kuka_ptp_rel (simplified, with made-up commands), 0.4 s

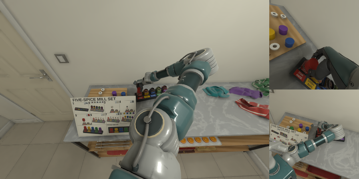R joints 68 115 -111 96 54 -19 61, 239 -662 117, 1 2 -100, 69 -73 -1, 36, tips 16 20 124, 24 71 125, 5 70 125, -10 43 56, -22 42 51. Torso joints 844. Base. Head -70 45. Camera 78 -85 709, 24 -66 -71, -94 -34 0

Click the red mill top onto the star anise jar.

PTP_REL {A1 -1.46, A2 0.78, A3 2.05, A4 0.86, A5 1.68, A6 -0.51, A7 -1.36}
GRIP(38.6)
SET_thumb({thumb_x -3.8, thumb_y -43.3, thumb_z 16.2})
SET_index({index_x 2.4, index_y 22.0, index_z 6.5})
SET_middle({middle_x 0.0, middle_y 20.4, middle_z 8.0})
